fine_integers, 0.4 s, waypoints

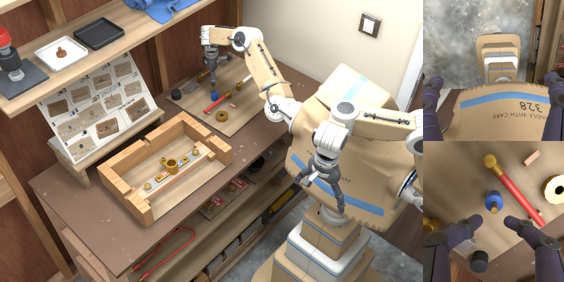R -104 -755 121, 0 0 -100, 68 73 0, 26, tips 0 -22 146, 0 21 147. L 280 44 396, 0 0 -100, 0 -100 0, 126, tips 0 75 146, 0 -74 147. Base. Camera 995 382 1446, -46 -49 -74, -70 72 -4
-10356,-75512,12120,-11438,-29223,-40,2623,0,-2180,14635,0,2103,14651,27961,4425,39551,-31396,1,27,12610,0,7456,14601,0,-7406,14654,0,0,0

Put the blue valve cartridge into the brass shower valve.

-10448,-75208,7647,-11437,-29221,-43,2658,0,-2186,14592,0,2146,14623,27964,4411,39550,-31399,1,50,12610,0,7456,14601,0,-7406,14654,-12,-1,-3
